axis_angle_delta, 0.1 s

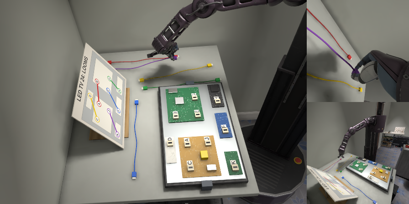R 118 -611 100, -22 30 -93, -87 -50 4, 6, tips 13 27 104, 13 52 105, 6 38 53, -8 36 47, -19 35 43. Base. Camera 1019 -71 1040, -50 -38 -78, -55 83 -6

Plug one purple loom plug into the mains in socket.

position: 0.0 -0.1 1.8; rotation: -0.25 0.69 -0.68 0.1; gripper: 0.0; thumb: 0.2 1.3 -0.4; index: 0.2 -1.3 -0.4; middle: 0.0 0.0 0.0; ring: 0.0 0.0 0.0; little: 0.0 0.0 0.0
base: 0.0 0.0 0.0
